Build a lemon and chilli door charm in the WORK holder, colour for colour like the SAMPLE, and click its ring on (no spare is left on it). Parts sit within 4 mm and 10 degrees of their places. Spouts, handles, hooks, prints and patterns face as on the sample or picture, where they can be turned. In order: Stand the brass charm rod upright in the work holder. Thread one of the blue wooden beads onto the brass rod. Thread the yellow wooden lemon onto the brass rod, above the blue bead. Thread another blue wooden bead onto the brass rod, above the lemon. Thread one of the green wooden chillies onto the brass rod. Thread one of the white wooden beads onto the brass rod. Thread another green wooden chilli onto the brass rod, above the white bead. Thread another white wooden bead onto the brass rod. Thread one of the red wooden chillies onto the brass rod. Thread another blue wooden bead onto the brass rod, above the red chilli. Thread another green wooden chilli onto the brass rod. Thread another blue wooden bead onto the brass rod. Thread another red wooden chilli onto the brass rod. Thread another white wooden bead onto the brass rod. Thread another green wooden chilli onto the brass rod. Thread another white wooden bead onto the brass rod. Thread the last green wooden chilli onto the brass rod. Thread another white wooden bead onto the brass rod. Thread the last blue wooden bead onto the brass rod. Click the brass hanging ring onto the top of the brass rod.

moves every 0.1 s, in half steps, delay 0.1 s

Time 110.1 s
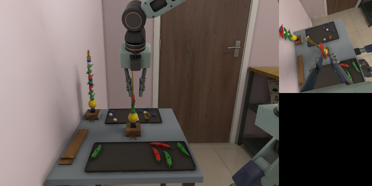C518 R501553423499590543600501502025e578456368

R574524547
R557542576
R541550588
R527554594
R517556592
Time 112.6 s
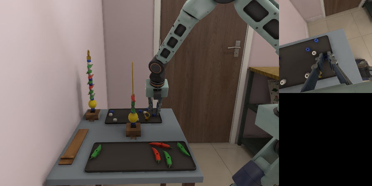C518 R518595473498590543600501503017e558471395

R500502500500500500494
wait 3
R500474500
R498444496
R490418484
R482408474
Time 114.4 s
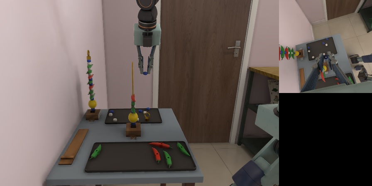C518 R505534449498591542600501503017e582451381

R462422446
R458432440
R458458442
R462482450
R476496470
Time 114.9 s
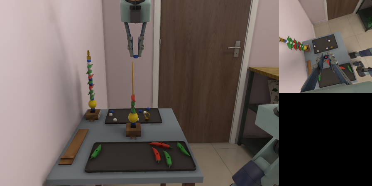C518 R495518434499591542600500502017e578454378

R492500490
R498502500500500502500
hold
hold
hold
R502504502
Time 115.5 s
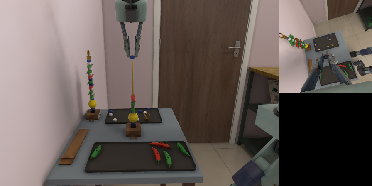C518 R494519433499590543600500502016e578454377

R500508500
R500512500
R500514500
R500512500
R500510500
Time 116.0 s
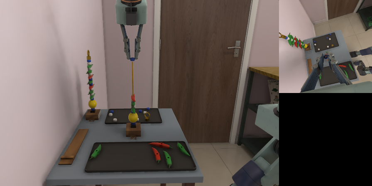C518 R494521433499590543600500502016e578455377

R500510500
R500510500
hold
hold
hold
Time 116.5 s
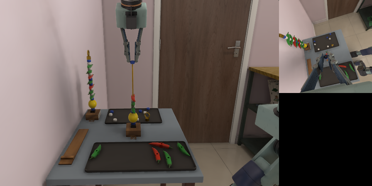C518 R494523433499590543600500502016e577455377

R500522500
R500548500
R500570500
R500578500
R500582500
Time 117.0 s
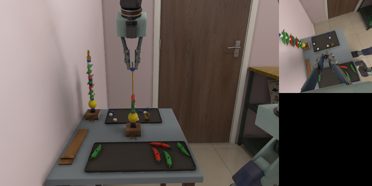C518 R494535433499590543600500502016e575457375

R500580498
R500574498
R500562500
R500542500
R500520500
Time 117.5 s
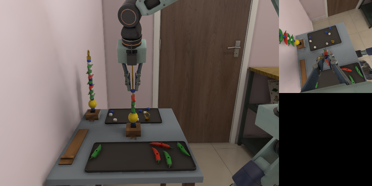C518 R494554433499590543600500502016e570461373

hold
hold
hold
R500502500500500500510
R500502500500500500509
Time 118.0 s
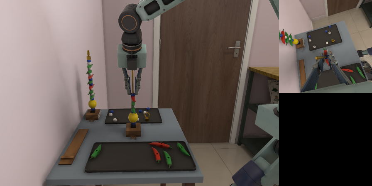C518 R494555433499590543600501502016e570461373

hold
hold
hold
hold
R500484474
R502472446500500500497
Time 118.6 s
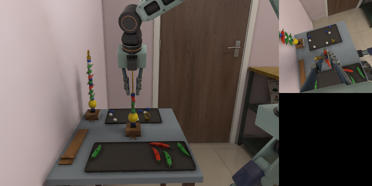C518 R494555431499590543600501502025e571460372

R515478420
R527500410
R539526410
R547548418
R551562428
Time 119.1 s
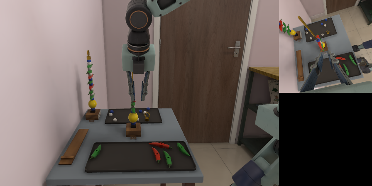C518 R502557409498590543600501502022e580457363

R551568434
R552576442
R554580446
R554580446
R550576446
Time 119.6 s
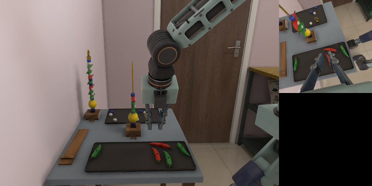C518 R516578393498590543600501502022e583459353

R544566452
R536552460
R520528478
R506508492
hold
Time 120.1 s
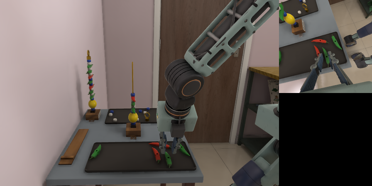C518 R523589384498590543600501502022e584463346

hold
R500516500
R500530500
R500532500
R500522500
